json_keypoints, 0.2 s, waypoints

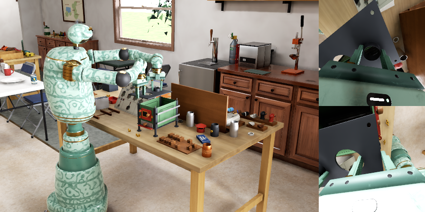R 467 -65 248, 0 -1 -100, -70 -72 1, 52. L 587 59 259, -1 1 -100, 100 2 -1, 49. Base. Camera 389 -2220 872, 9 95 -31, 100 -9 0
{"right": {"points": [467.1, -63.4, 367.7, 491.5, -39.4, 247.2, 441.6, -91.0, 248.2]}, "left": {"points": [588.5, 58.2, 378.6, 621.7, 59.9, 258.1, 552.3, 58.6, 259.0]}, "base": [0.0, 0.0, 0.000]}

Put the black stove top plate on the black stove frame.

{"right": {"points": [464.2, -64.3, 369.8, 485.1, -42.5, 249.6, 442.6, -87.2, 249.9]}, "left": {"points": [589.8, 60.8, 381.1, 620.1, 62.9, 261.3, 560.8, 61.4, 261.0]}, "base": [16.0, -5.4, -0.023]}
